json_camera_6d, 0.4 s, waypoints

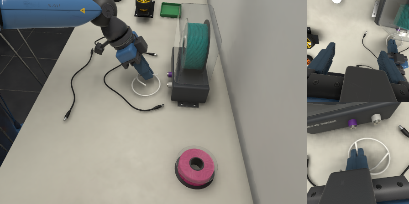R -17 -85 715, 49 62 62, -6 73 -68, 3. L 42 -347 681, -5 68 73, -6 73 -68, 94. Camera 1297, 5 -68 -73
{"right": {"position": [-0.017, -0.085, 0.715], "rotation": [0.872, -0.292, -0.393, -0.061, 0.732, -0.679], "gripper": 0.003}, "left": {"position": [0.042, -0.347, 0.681], "rotation": [0.997, 0.080, -0.007, -0.063, 0.732, -0.679], "gripper": 0.094}}

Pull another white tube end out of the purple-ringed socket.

{"right": {"position": [-0.020, -0.083, 0.718], "rotation": [0.836, -0.334, -0.435, -0.062, 0.730, -0.680], "gripper": 0.024}, "left": {"position": [0.042, -0.347, 0.681], "rotation": [0.997, 0.080, -0.008, -0.064, 0.732, -0.679], "gripper": 0.094}}
